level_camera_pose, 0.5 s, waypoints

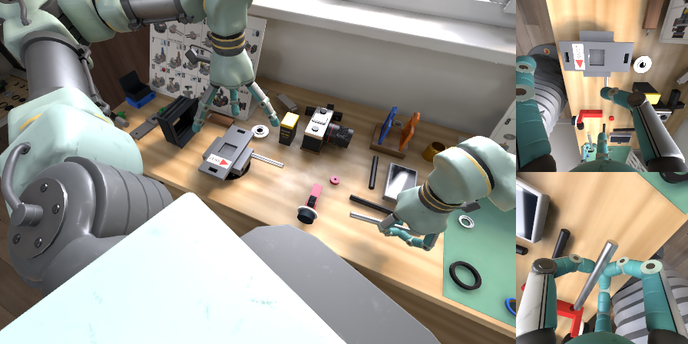R 310 514 207, 0 100 0, -44 0 -90, 8, tips 0 -19 132, 9 6 130, -3 6 131. L -53 369 441, 0 100 0, -10 0 99, 120, tips 0 6 145, 86 -49 137, -86 -49 138. Base. Head 44 54. Camera 560, 0 81 59, 100 0 0
R578629302500600500456500410008t500500500i500500500m500500500 L487592360500600500490500599120t500500500i500500500m500500500 B500500500 E500500

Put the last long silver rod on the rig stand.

R578613302500600500457500410000t500516490i485490485m515485483 Li501500500
